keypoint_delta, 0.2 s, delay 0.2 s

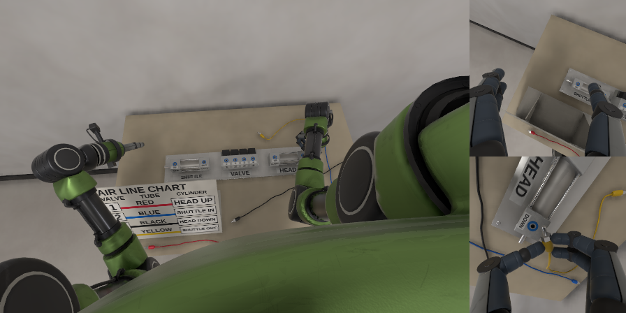R 312 879 425, -12 98 13, -68 -18 71, 8, tips 0 -12 128, 12 13 130, -12 12 130. L -382 648 294, -27 87 40, 91 10 41, 126, tips 0 75 145, 12 -74 147, -12 -74 147. Base. Head -19 67. Camera 1822, 0 92 40, 100 0 0

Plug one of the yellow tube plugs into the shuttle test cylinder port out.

R512508541489499503492501481t500503499i500497499m500497498 L500500500 B500500500
